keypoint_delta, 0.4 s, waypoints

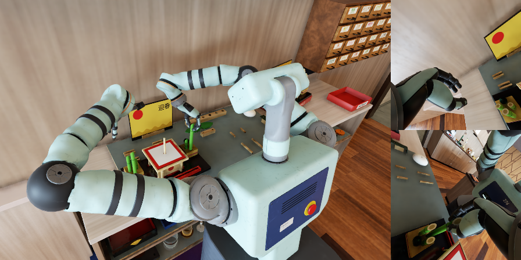R 17 595 773, 2 100 1, 90 -2 -44, 6, tips 13 30 104, 20 47 105, 5 49 105. L -266 529 632, 0 100 0, 79 0 -61, 22, tips 13 -22 105, 20 -57 105, 5 -57 105. Base. Camera 1584, 3 62 78, 100 -5 0

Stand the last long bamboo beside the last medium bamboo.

R499500506505500490495500495t501512496i499495498m501494498 L500500500496500503504500497t500500500i500500500m500500500 B500500500
